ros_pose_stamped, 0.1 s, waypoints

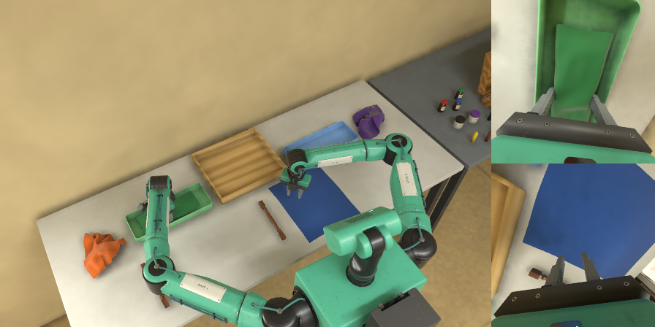R 560 -110 73, 0 -1 -100, -76 -65 1, 35. L 758 379 30, 12 0 -99, 99 6 12, 71. Base. Camera -326 536 1566, 58 -28 -77, -46 -89 -2
right_pose: {position: {x: 0.5601, y: -0.1096, z: 0.0729}, orientation: {x: 0.909, y: -0.417, z: 0.001, w: 0.005}}
right_gripper: {position: 0.0351}
left_pose: {position: {x: 0.7578, y: 0.3786, z: 0.0299}, orientation: {x: 0.684, y: 0.727, z: 0.042, w: 0.042}}
left_gripper: {position: 0.0710}
base: {forward: 0.0000, left: 0.0000, turn_left: 0.000}

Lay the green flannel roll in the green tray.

right_pose: {position: {x: 0.5601, y: -0.1099, z: 0.0729}, orientation: {x: 0.907, y: -0.422, z: 0.001, w: 0.003}}
left_pose: {position: {x: 0.7578, y: 0.3786, z: 0.0239}, orientation: {x: 0.684, y: 0.729, z: 0.007, w: 0.006}}
left_gripper: {position: 0.0619}
base: {forward: -0.0002, left: 0.0004, turn_left: 0.000}
